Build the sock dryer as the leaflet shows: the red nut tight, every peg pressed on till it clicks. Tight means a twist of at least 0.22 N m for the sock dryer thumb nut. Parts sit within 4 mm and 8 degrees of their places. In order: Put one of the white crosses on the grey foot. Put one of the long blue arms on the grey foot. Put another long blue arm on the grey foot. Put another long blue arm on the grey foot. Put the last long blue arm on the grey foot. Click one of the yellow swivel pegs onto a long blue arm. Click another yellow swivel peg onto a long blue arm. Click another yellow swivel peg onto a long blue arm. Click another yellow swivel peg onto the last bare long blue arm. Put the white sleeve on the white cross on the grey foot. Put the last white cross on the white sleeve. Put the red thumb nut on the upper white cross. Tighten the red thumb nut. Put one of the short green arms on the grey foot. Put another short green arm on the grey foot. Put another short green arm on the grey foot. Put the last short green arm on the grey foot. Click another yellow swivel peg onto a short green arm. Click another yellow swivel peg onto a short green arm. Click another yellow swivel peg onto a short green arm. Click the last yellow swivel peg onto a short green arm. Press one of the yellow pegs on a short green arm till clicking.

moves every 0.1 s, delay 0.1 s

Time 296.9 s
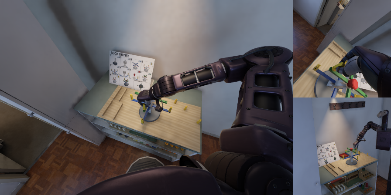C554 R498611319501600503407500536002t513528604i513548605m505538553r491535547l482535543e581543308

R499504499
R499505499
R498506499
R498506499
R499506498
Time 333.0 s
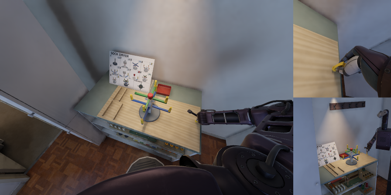C554 R588658323500600500576500565001t513529604i514549606m506537553r491534548l482534544e607564280

R462458510499495500500
R461457511500495500500
R466462509500495500500
R470469507500496500500e494489513
R473472507499496500500e489478522
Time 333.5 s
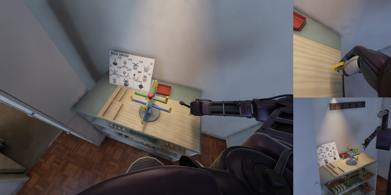C554 R573640327500600500571500571001t513529604i514549606m506537553r492535547l482535543e606560283

R469467509500496500500
R465460510500496500500
R460455510500495500500e469446534
R460454511499495499500e466445530
R459454511499495499500t502512496r500501500e467453522
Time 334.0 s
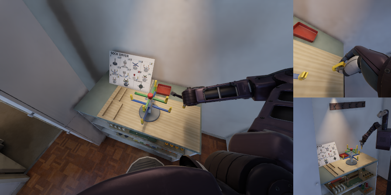C554 R557622332500600500565500576001t513529604i514549606m506537553r492535547l482535543e593538298

R458456510499494499500e466459517
R457460510500494500500e465463514
R454466512500494500500e459463514
R450476513500494500500e454470515
R447485514500493500500e453481516
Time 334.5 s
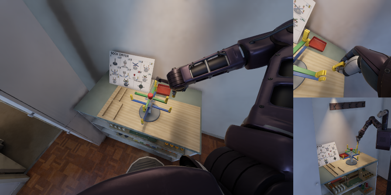C554 R533601338501600500556500583001t513529604i514548606m506537553r492536547l482535543e574520306

R445495514499492500500e454495518
R444503515499492500500e452503519
R443510515500492500500e450509518
R442514514501492500500
R444516514501492500500
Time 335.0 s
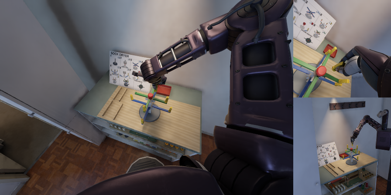C554 R509602345502600499546500589001t513529604i514548606m506537553r492536547l482535543e549521314

R447517513500493500500
R455516511500494500500
R464514508501495501500
R476510506501496501500
R484506504
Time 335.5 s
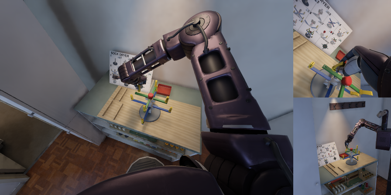C554 R485611351502600499536500593001t513529604i514548606m506537553r492536547l482535543e532530318

R492503501
hold
hold
hold
hold
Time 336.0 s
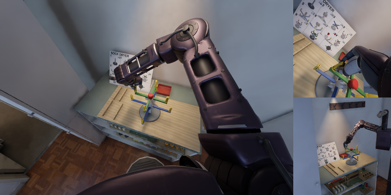C554 R483611352502600499536500593001t513529604i514548606m506537553r492536547l482535543e531531318

hold
R500499499
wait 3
Rt503512496
R500500498501500499500
R500501498502500498500
R499503498502500497500
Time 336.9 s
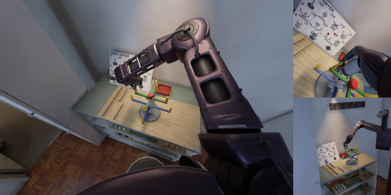C554 R484612352503600500536499593001t515529604i514548606m506537553r492536547l482535543e530531318

R499504498502500497500
R499504498
R499505498
R499505498
R499506499
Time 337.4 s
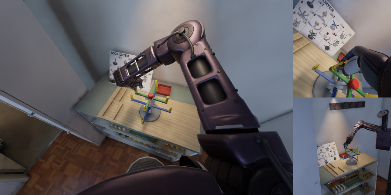C554 R484614352506600502536496593001t515529604i514548606m506537553r492536547l482535543e529533318

R499506499
R498507499t500512496
R498507499
R498508500
R499508500
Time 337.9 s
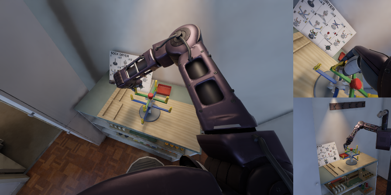C554 R483616352505600502536496593001t514529604i514549605m506537553r492536547l482535543e528535319

R499509500
R499510499
R500500499500500500500
hold
hold
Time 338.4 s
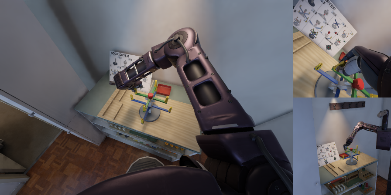C554 R483617352505600503536496593001t514529604i514549605m506537553r492536547l482535543e527536319

hold
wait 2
R500501499
R500500499
R500499499
hold
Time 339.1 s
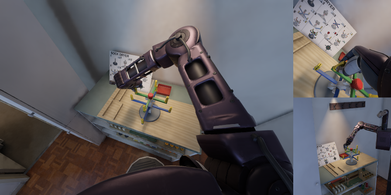C554 R483616352505600502536496593001t514529604i514549606m506537553r492536547l482535543e528535319

R499499499
R499499499
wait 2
Rt501506499i501493498
Rt500501500i500499500
Rt500498500i500502500
Rt500496500i500504500
Rt500493499i500507499m500500502r500500501l500500501
Ri499507500m500498503r500499504l501498502
Rt499497500i499504500m500499507r500499503l500498504
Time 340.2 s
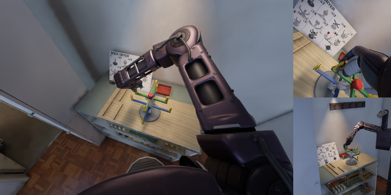C554 R483616352505600502536496593011t514522604i514556605m506537554r492535549l482534544e528535318

Rr500499505l500499503
Rm500500505r500499504l500500502
Rm500500502r500499504l500500501
R500496498m499500502r500500502l500500501
R500492496m499501502l500500501
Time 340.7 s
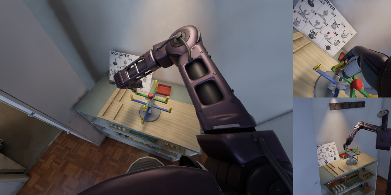C554 R483616352505600502536496593012t513522604i513557606m506536560r492534554l482533547e528535318

R502484492r500500501l500500501
R504476485l500500501
R507469475t500488500i500512500l500500501e507467491
R509464466t500486500i500513500l501500502e504455485
R510465461e500451479
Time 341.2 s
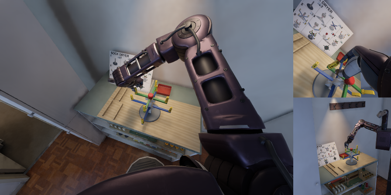C554 R486606345505600503535496593021t513516605i513563606m505537562r492534556l482533549e531523315

R510470462e502459480
R509478470e504472485
R506485480
R503492489
R501497495
